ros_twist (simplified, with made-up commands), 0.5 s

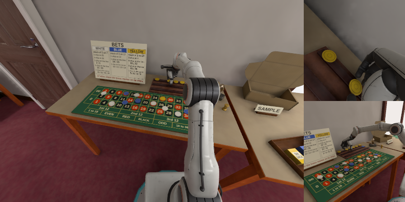R 859 -12 15, 1 0 -100, 100 4 1, 29, tips 23 31 155, 23 102 157, 9 62 105, -14 57 94, -30 56 84. Base. Camera 25 155 565, 73 -1 -69, -2 -100 0

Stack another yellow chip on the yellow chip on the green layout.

twist: {linear: {x: 0.000, y: -0.001, z: 0.000}, angular: {x: 0.00, y: 0.00, z: 0.00}}
gripper: {position: 0.020}
thumb: {thumb_x: 0.001, thumb_y: 0.006, thumb_z: -0.002}
index: {index_x: 0.001, index_y: -0.006, index_z: -0.002}
middle: {middle_x: 0.000, middle_y: 0.000, middle_z: 0.000}
ring: {ring_x: 0.000, ring_y: 0.000, ring_z: 0.000}
little: {little_x: 0.000, little_y: 0.000, little_z: 0.000}
cmd_vel: {linear: {x: 0.000, y: 0.000}, angular: {z: 0.000}}
